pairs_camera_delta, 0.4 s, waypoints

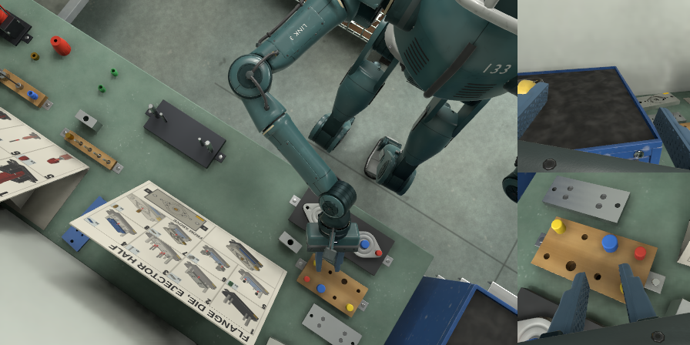R 162 217 1014, 0 78 63, -100 0 1, 32. L 601 203 759, -65 76 -7, -72 -59 37, 110. Base. Camera 1902, 0 -18 -98

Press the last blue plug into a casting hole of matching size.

R: position x=-11 y=+43 z=-7 rotation rx=-0.7 ry=+0.2 rz=+0.7 | L: position x=+0 y=+0 z=+0 rotation rx=+0.0 ry=+0.0 rz=+0.1 | base forward=+0 left=+0 turn_left=+0.0
